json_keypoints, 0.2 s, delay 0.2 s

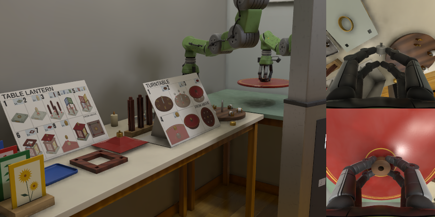R 535 -411 167, 0 0 -100, -36 93 0, 17, tips 19 -15 145, 18 18 145, -18 20 145, -18 -18 145. L 596 120 150, 0 0 -100, -19 -98 0, 18, tips 18 17 147, 18 -17 147, -18 -8 144, -18 7 144. Base. Camera -1045 1332 514, 83 -52 -22, -53 -85 -2
{"right": {"points": [534.3, -410.4, 286.9, 541.2, -428.1, 166.9, 527.8, -393.3, 166.8], "thumb": [18.7, -15.3, 145.2], "index": [18.4, 17.9, 145.3], "middle": [-18.4, 19.7, 145.3], "ring": [-18.4, -18.0, 145.3]}, "left": {"points": [596.7, 119.7, 270.2, 592.9, 101.7, 150.1, 600.0, 138.9, 150.2], "thumb": [18.1, 17.2, 146.9], "index": [18.4, -16.6, 146.8], "middle": [-18.4, -8.4, 144.0], "ring": [-18.4, 6.7, 143.6]}, "base": [0.0, 0.0, 0.000]}

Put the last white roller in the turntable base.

{"right": {"points": [534.8, -407.7, 289.6, 538.9, -418.4, 169.7, 531.1, -398.2, 169.6], "thumb": [15.7, 14.7, 127.2], "index": [27.4, -24.1, 118.2], "middle": [-11.4, -27.3, 109.3], "ring": [-10.4, 26.0, 115.3]}, "left": {"points": [597.1, 122.4, 269.7, 594.6, 111.3, 149.7, 599.0, 134.0, 149.7], "thumb": [18.1, 10.7, 144.2], "index": [18.4, -6.3, 143.0], "middle": [-18.4, -7.7, 143.7], "ring": [-18.4, 5.9, 143.2]}, "base": [-1.2, -16.8, 0.000]}
